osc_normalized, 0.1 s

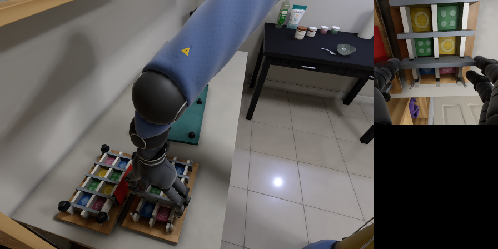R 430 -853 76, 4 2 -100, -26 96 0, 124, tips 0 -74 177, 15 75 178, -15 69 180. Base. Camera 598 -643 623, -58 -41 -70, -60 80 3

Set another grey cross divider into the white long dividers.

[0.000, -0.001, -0.013, 0.002, -0.004, 0.000, -0.43, 0.000, 0.000, 0.000, 0.000, 0.000, 0.000, 0.000, 0.000, 0.000, 0.000, 0.000, 0.000]
